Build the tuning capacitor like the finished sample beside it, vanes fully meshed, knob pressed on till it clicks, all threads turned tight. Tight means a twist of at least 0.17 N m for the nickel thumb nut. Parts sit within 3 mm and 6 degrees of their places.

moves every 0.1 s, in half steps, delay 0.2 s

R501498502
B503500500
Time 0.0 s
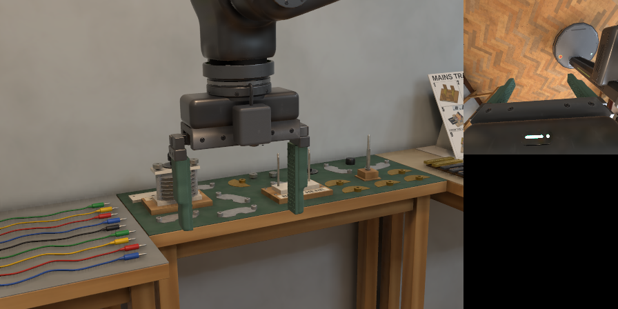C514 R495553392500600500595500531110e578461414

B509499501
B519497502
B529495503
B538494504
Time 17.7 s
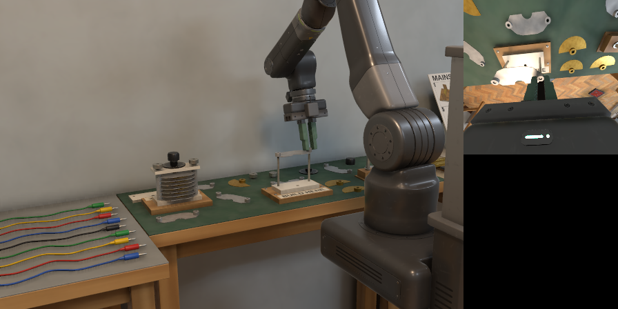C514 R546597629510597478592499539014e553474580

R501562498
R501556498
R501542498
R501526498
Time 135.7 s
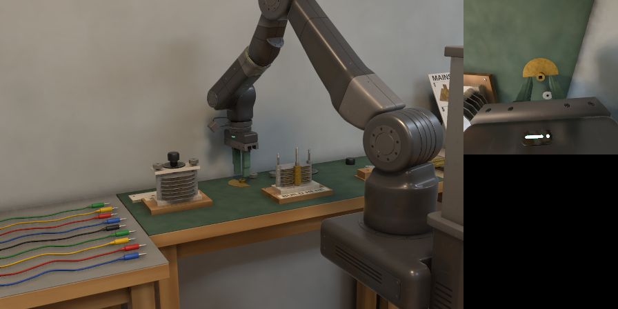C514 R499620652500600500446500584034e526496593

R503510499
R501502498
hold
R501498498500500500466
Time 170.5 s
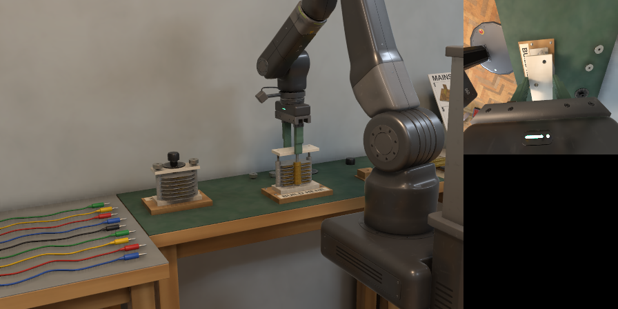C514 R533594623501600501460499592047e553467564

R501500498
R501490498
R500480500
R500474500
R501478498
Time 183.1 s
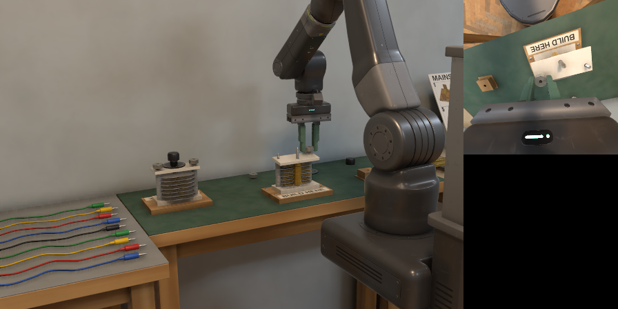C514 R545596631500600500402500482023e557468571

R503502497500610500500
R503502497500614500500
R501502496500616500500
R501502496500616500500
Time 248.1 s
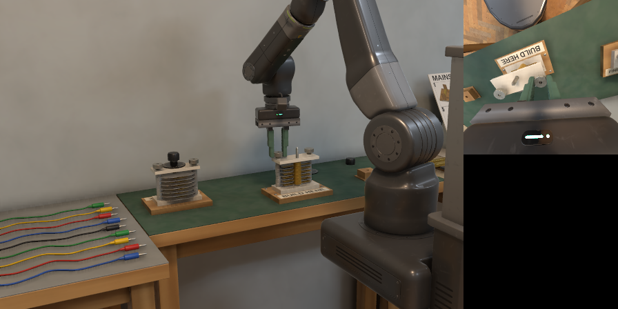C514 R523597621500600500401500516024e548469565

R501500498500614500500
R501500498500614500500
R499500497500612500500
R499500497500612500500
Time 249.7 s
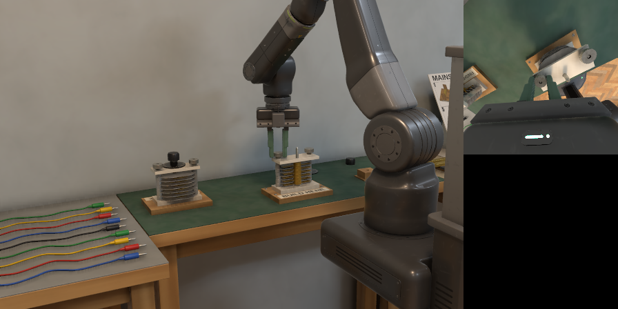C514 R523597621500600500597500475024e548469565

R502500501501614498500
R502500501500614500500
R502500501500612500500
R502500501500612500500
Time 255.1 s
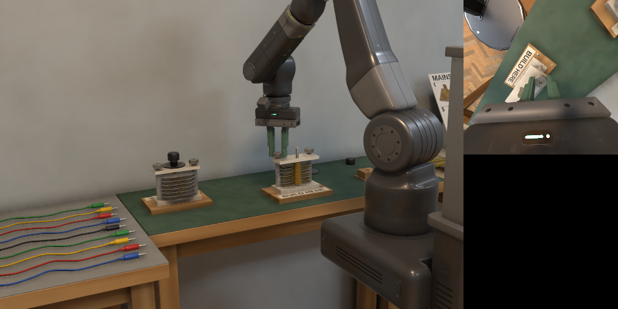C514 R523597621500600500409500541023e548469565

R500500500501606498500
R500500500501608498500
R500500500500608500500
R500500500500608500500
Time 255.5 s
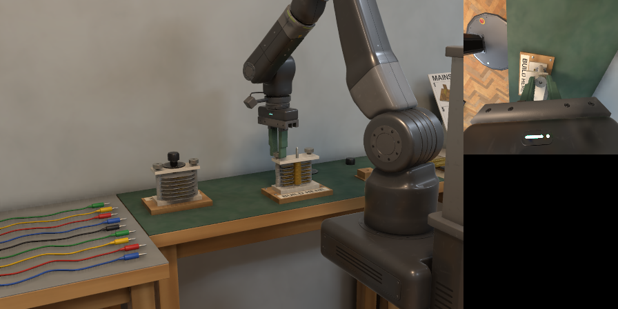C514 R523597621500600500466500594023e548469565

R500500500500608500500
R500500500500610500500
R500500500500610500500
R500500500500608500500
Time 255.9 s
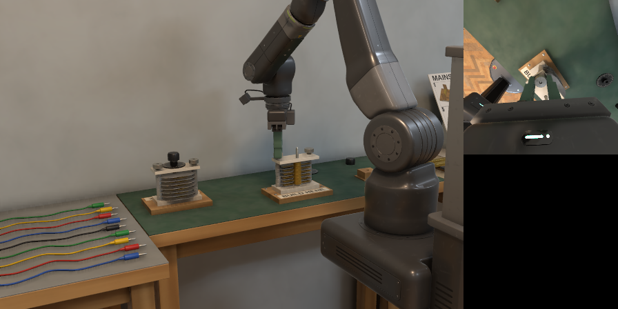C514 R523597621500600500542500591023e548469565

R500500500500608500500
R500500500500610500500
R500500500500610500500
R500500500500608500500
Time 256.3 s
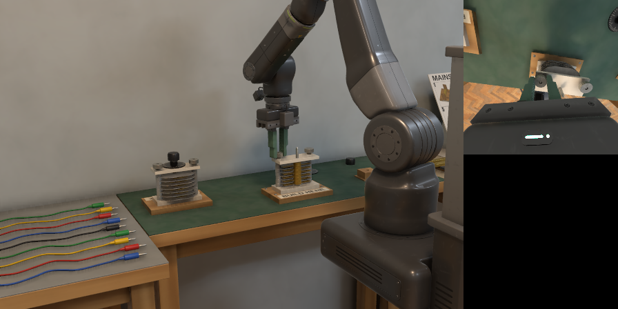C514 R523597621500600500590500543023e548469565

R500500500501610498500
R500500500501612498500
R501500498500610500500
R501500498501608503500
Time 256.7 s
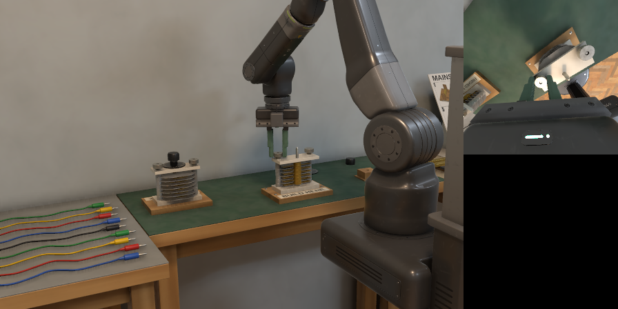C514 R523597621501600500590499457024e548469565

R500500500502608501500
R500498500500602500500
R500498500500566500500
R500498500500528500500
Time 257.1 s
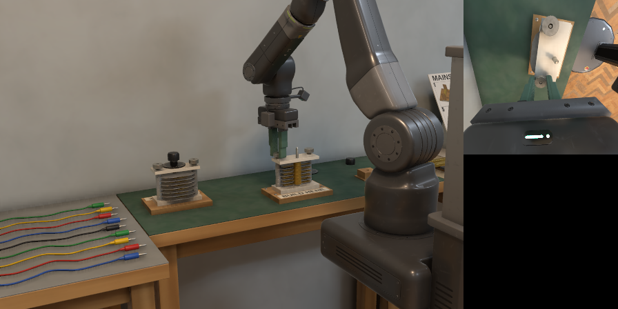C514 R523597621500600500539500408024e548469565

hold
hold
R500500500501532503500
R500500500502558501500
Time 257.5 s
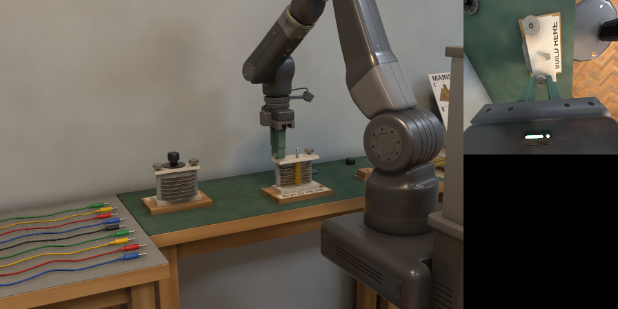C514 R523597621501600500534499406024e548469565

R500498500500544500500
R500498500500518500500
hold
hold
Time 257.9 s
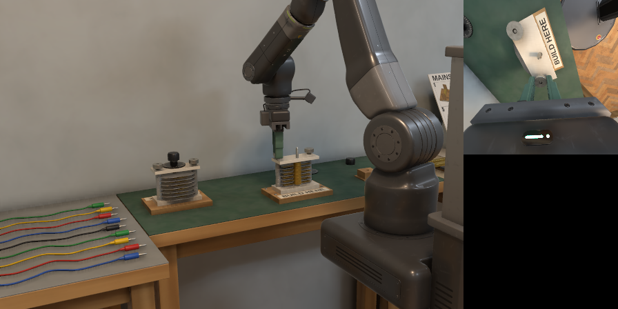C514 R523597621500600500506500400023e548469565

R500498500500498500513
hold
hold
hold
R503500499
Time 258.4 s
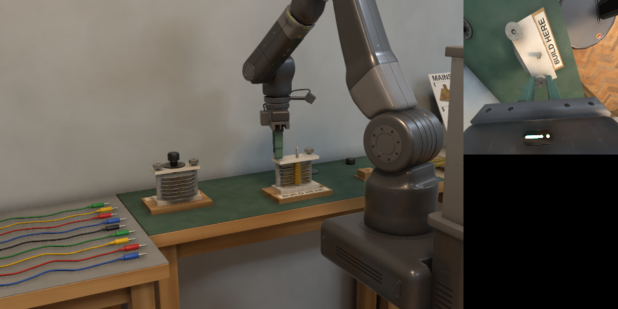C514 R523597621500600500506500400036e548469565

hold
R503498499500496500500
R501484498500482500500
R501468498500464500500
R503454499502446501500
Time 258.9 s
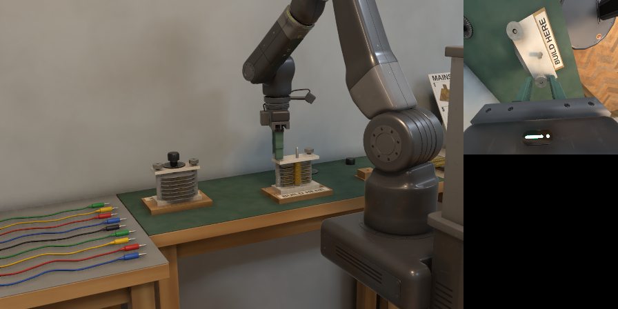C514 R523597621500600500509500400036e548468565

R504450506500434500497
R516458528500430500500
R529474552500430500500
R539488572499430502500
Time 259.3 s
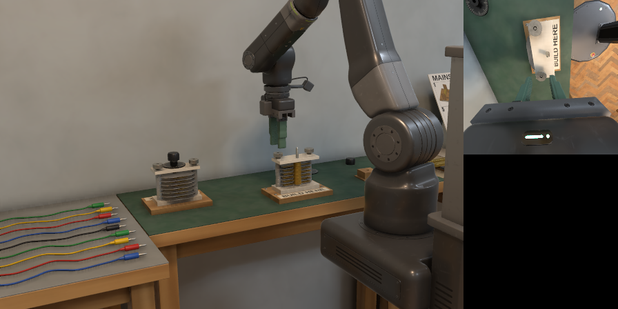C514 R524586623500600500554500416036e553466561

R546496585500430500500
R548500590500430500500
R548500590500432500500
R547502587502432501500
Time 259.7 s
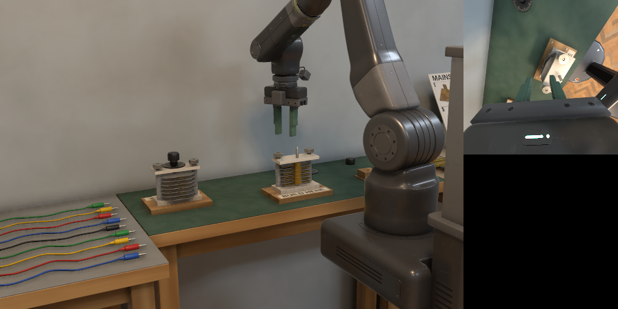C514 R532585638500600500585500448036e554469571

R547506587503432499500
R546518583503432499500
R543532580500436500500
R538552570500444500500
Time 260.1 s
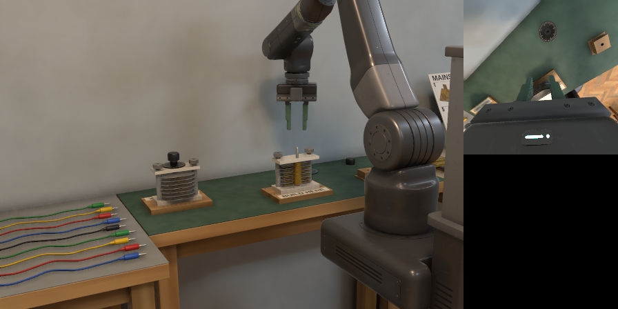C514 R542586658500600500600500495033e556476584

R531568559502454501500
R521582539503468499500
R513586523503480499500
R507578511502490501500
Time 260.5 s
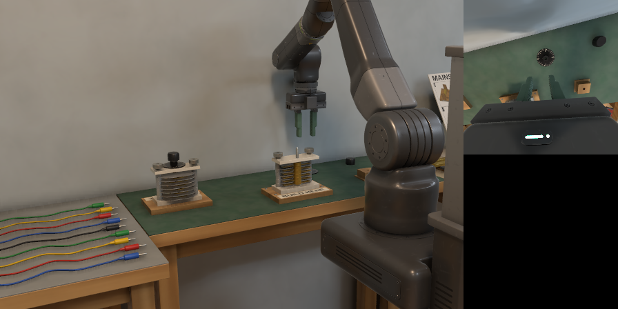C514 R549599672500600499594501533033e556487599

R503558503
R501530498
hold
hold
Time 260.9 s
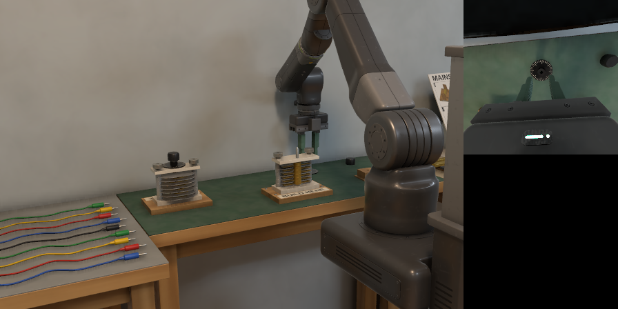C514 R551614674500600500592500539033e555493605

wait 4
R499498497
hold
hold
hold
R501520503500498500500
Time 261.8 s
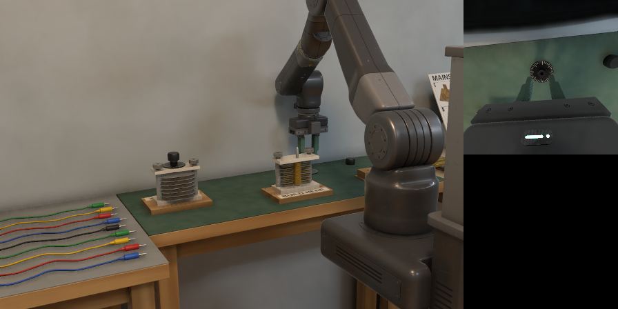C514 R551614674500600500592500539033e555493605

R501540504
R501544503
R500530500
R501516498
hold
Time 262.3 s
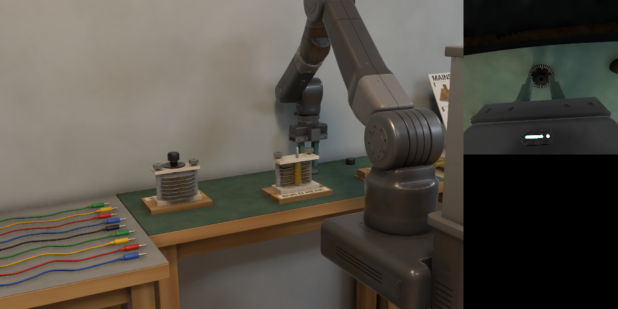C514 R551622675500600500592500540033e554498609

hold
R501498498500500500467
hold
hold
hold
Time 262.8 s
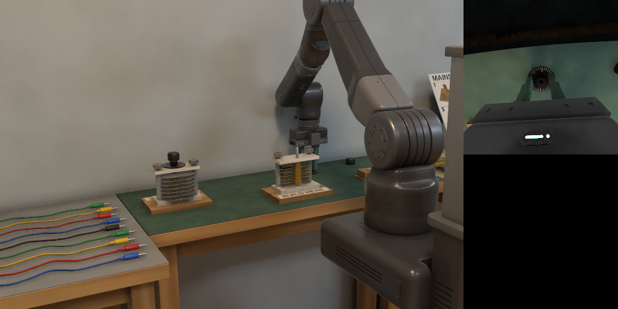C514 R551623675500600500592500540033e554498610

hold
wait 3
R499474497
R499446497
R499420496
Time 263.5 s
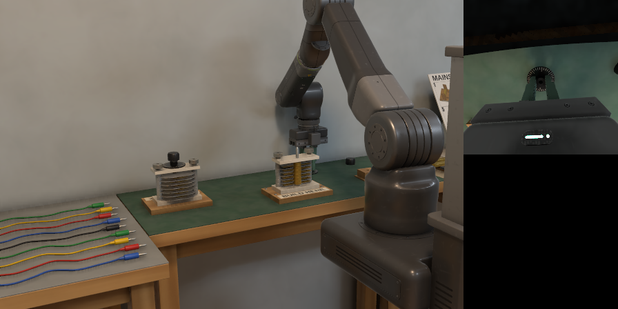C514 R551621675500600500592500540018e554497609

R499406491
R495400484
R493404470500498500500
R487416451500496500500
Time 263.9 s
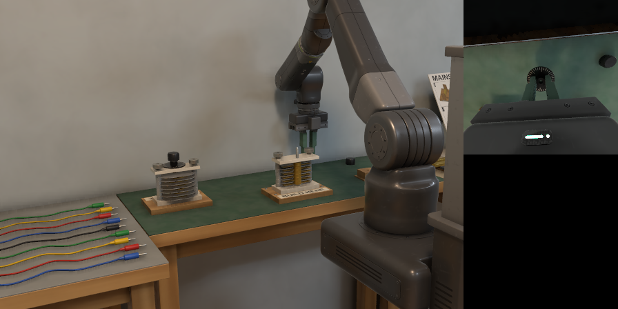C514 R550605674500600500592500540018e556487600

R482428433498494499500
R478446419498494499500
R475464410500492500500
R475482405500492500500
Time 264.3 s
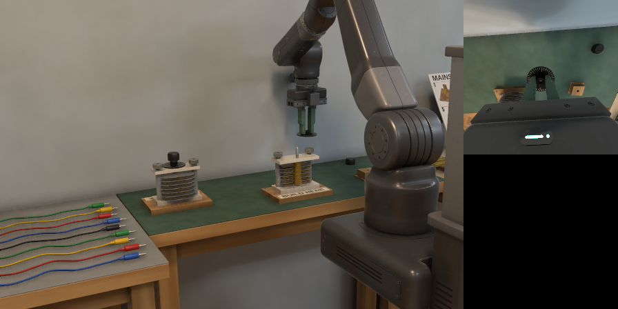C514 R547587661500600500590500543018e557476585

R473492403500492500500
R474498401498492499500
R474498401498492499500
R476498408500492500500
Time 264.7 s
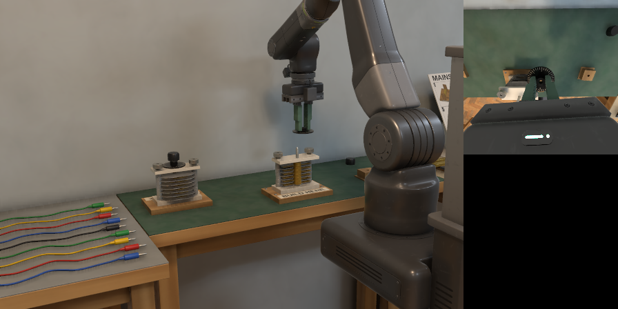C514 R542585643500600501588500548018e558468570

R479500417500494500500
R484510440499496502500
R489520463497496501500
R497516482
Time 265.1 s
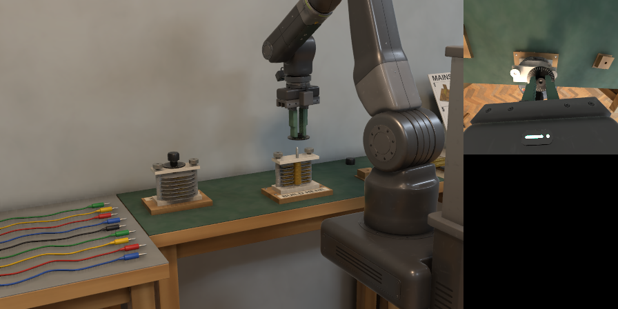C514 R536586623500600501585499553018e558464559

R500506494500500500500
hold
hold
R500504500
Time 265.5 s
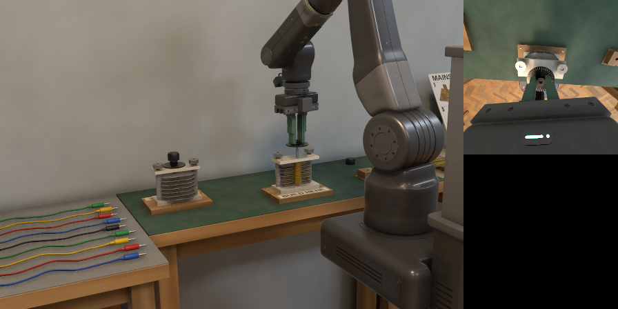C514 R536588621500600500585500553018e558464559

R500512500
R501516498
R501514498
R501508498
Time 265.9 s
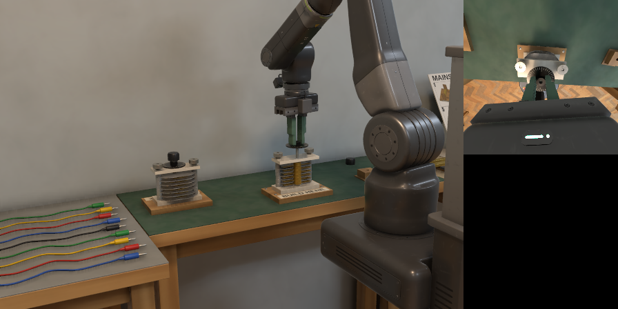C514 R536590621500600500585500553018e557465561

hold
R503500499
hold
hold
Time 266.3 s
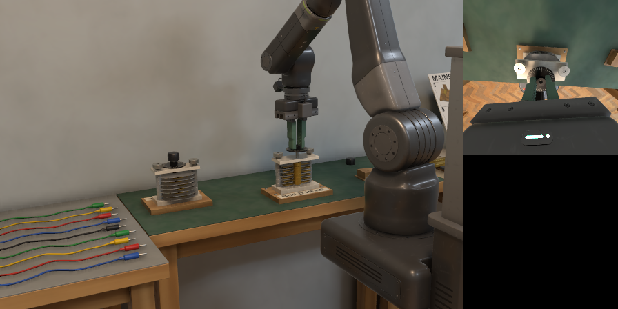C514 R536591621500600500585500553018e556465561

hold
R501512498
R501524498
R500526500
R501518498
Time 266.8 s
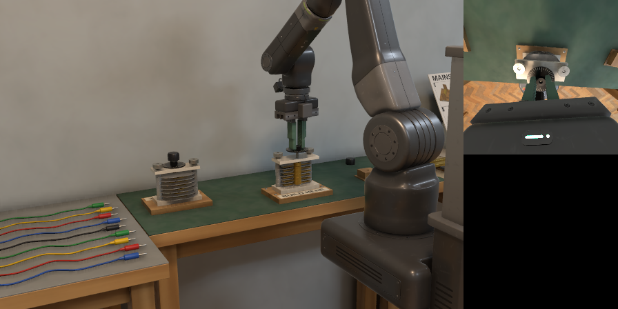C514 R536593621500600500585500553018e555466563

R501510498
hold
hold
hold
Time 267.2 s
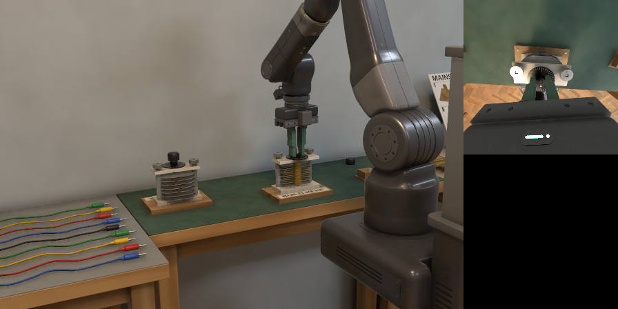C514 R536597621500600500585500553018e554467565

R501498498500500500512
hold
hold
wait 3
R503484499
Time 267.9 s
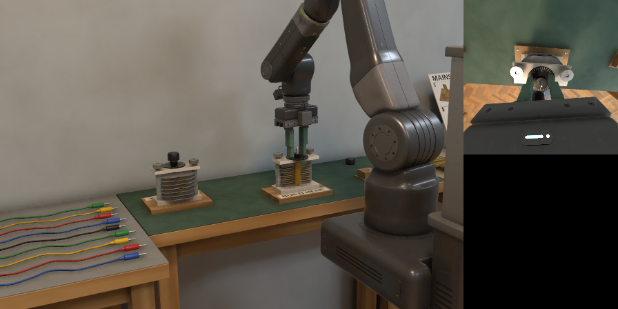C514 R536597621500600500585500553030e554467565

R503460499
R512444515500500500516
R531446540500502500500
R547464566500504500500
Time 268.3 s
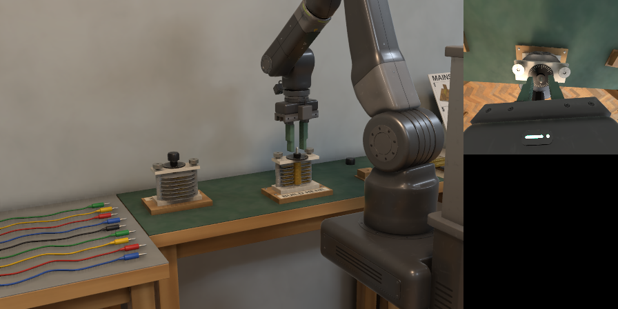C514 R536590622500600500585500553030e557465561

R558484580500506500500
R560496585500506500500
R562500586500506500500
R562500586501506498500
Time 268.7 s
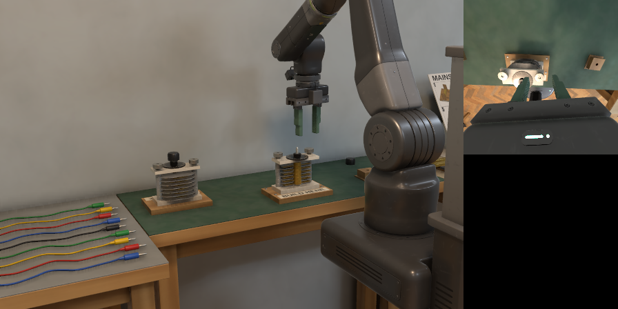C514 R548585639500600500587500550046e561467569

R563500584503506499500
R561498583
R561498583500504500500
R562500586500506500500
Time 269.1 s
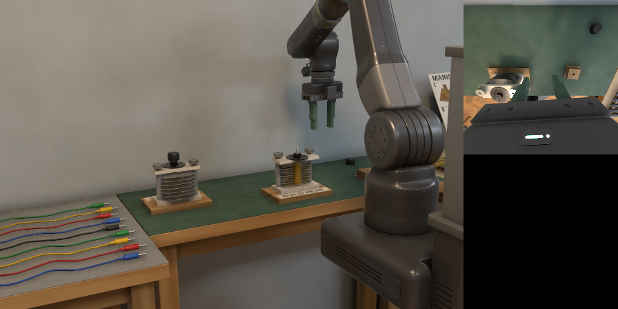C514 R562585659500600500588500547046e564472582

R562500586502506501500
R561506583503506499500
R559518581501506498500
R553538575
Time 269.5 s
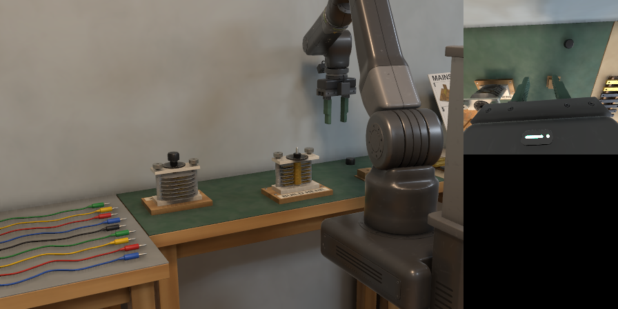C514 R574586676500600500590500543046e569481595

R547556566502504501500
R537574552502504501500
R526588536
R515588520
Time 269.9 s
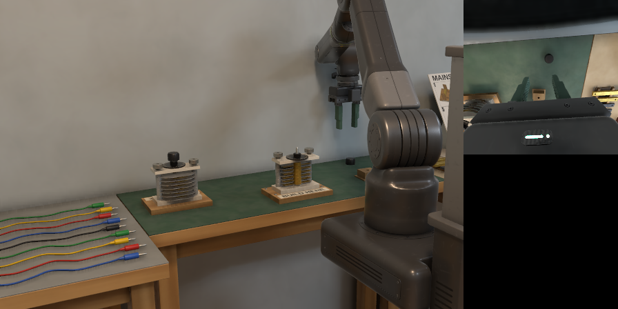C514 R585597691500600499592501540046e573494610

R506572506
R502546501
R499520497
hold
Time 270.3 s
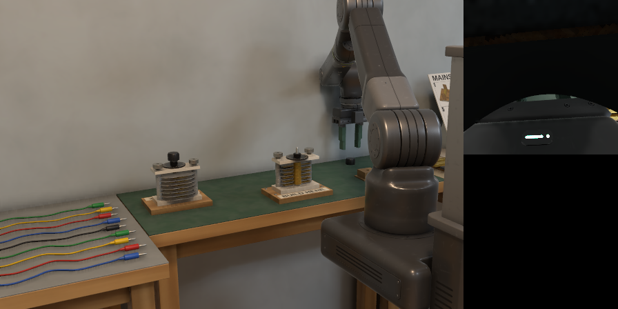C514 R587613694500600500592500540046e574503617

hold
hold
hold
R501520503
R503542505501502498500
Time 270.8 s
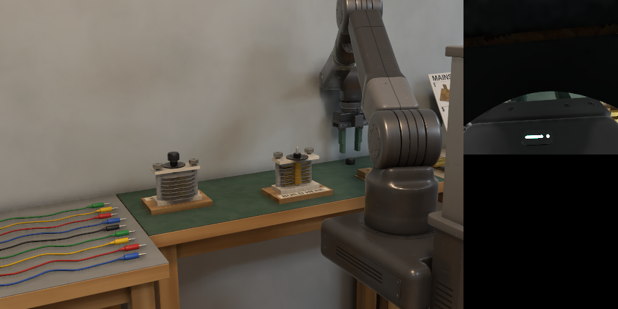C514 R587614694500600500592500540046e574504617

R503548505
R500534500500500500500
R499516497
R499504497
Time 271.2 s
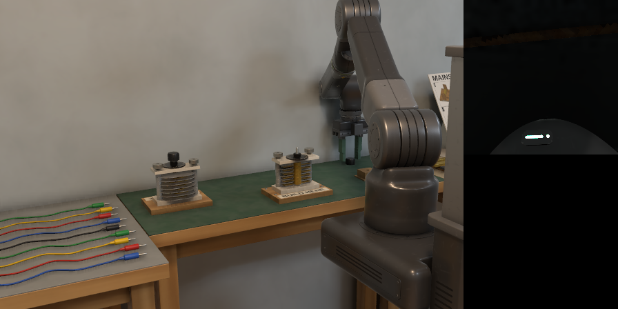C514 R587623695500600500592500540046e574509621

R499498497
R499498497500500500460
R501498498500500500460
R501498498500500500460
hold
R499498497502500501464
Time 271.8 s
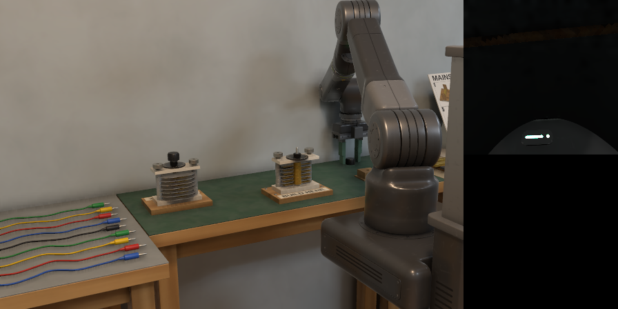C514 R587623695500600500592500540046e574510621

hold
R499498497500500500500
hold
hold
